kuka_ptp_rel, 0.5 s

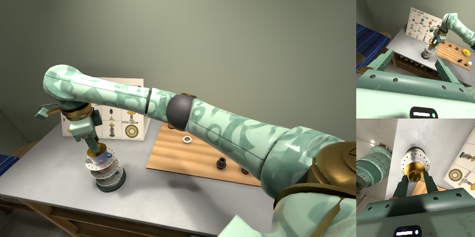R joints 81 9 -63 68 115 -134 -154, 561 -58 211, -1 0 -100, 97 -26 -1, 40. L joints 20 80 33 139 -104 85 -5, 386 278 469, 70 -48 -53, -56 -83 1, 110. Torso joints 332. Base. Head -39 40. Camera 135 -53 597, 59 -48 -64, -63 -78 0

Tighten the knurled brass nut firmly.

R: PTP_REL {A1 0.62, A2 0.24, A3 -1.06, A4 -0.21, A5 0.30, A6 1.17, A7 5.89}
R: GRIP(0.0)
L: PTP_REL {A1 0.01, A2 0.11, A3 -0.13, A4 -0.04, A5 0.04, A6 -0.16, A7 0.06}
